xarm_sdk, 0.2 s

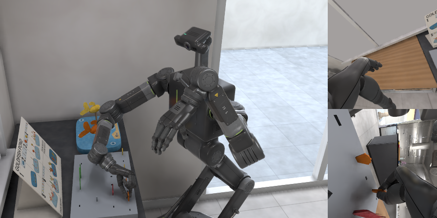R 434 82 50, 23 68 -70, -90 43 12, 0, tips 14 37 125, 16 52 126, 6 43 74, -10 40 66, -22 39 60. L 455 381 482, 0 0 -100, -100 0 0, 96, tips 15 12 123, 21 -106 124, 4 -106 125, -13 -107 122, -28 -104 102. Base. Camera 1043 1140 1089, -53 -72 -46, -81 58 3
right.set_servo_cartesian([433.9, 81.8, 50.2, 170.4, 44.9, -122.4])
right.set_gripper_position(0)
right.move_thumb(14.5, 37.3, 125.3)
right.move_index(16.4, 52.2, 125.8)
right.move_middle(6.4, 43.5, 74.2)
right.move_ring(-10.1, 40.0, 65.8)
right.move_little(-21.6, 38.9, 59.8)
left.set_servo_cartesian([454.8, 380.5, 481.8, 179.9, -0.2, -90.0])
left.set_gripper_position(850)
left.move_thumb(15.1, 12.0, 123.1)
left.move_index(21.1, -105.7, 124.2)
left.move_middle(4.0, -106.2, 125.3)
left.move_ring(-12.5, -106.9, 121.5)
left.move_little(-28.1, -104.4, 102.2)
base.move(0.0, 0.0, 0.0)

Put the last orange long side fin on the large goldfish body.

right.set_servo_cartesian([434.5, 81.8, 54.1, 170.5, 44.9, -122.4])
right.set_gripper_position(3)
right.move_thumb(16.5, 50.3, 120.3)
right.move_index(18.4, 42.2, 121.8)
right.move_middle(6.4, 43.5, 71.2)
right.move_ring(-10.1, 40.0, 62.8)
right.move_little(-20.6, 38.9, 56.8)
left.set_servo_cartesian([455.2, 380.7, 481.6, 179.9, -0.2, -90.0])
base.move(0.1, 0.1, 0.0)
